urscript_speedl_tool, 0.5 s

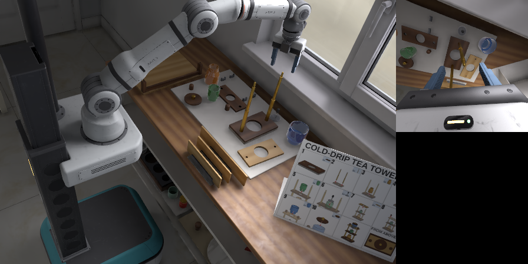R 425 803 1174, 4 100 -7, 84 -8 -53, 74. Base. Camera 1884, 8 71 69, 99 -11 0

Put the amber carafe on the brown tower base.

speedl(in_tool([0.005, -0.023, 0.002, -0.13, -0.12, -0.69]), a=5)
rq_move(82)
set_base([0.000, 0.000, 0.000])
